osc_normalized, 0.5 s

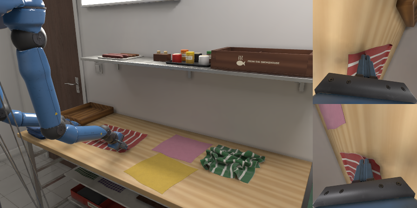R 570 -201 32, 71 0 -70, -70 -2 -71, 2. L 561 149 30, 71 0 -70, 70 0 71, 2. Base. Camera -461 -1097 724, 80 52 -30, 54 -84 -2

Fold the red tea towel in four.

[0.005, -0.004, 0.003, 0.000, 0.000, 0.000, 0.88, -0.006, 0.002, -0.004, 0.000, 0.000, 0.000, 1.00, 0.000, 0.000, 0.000]
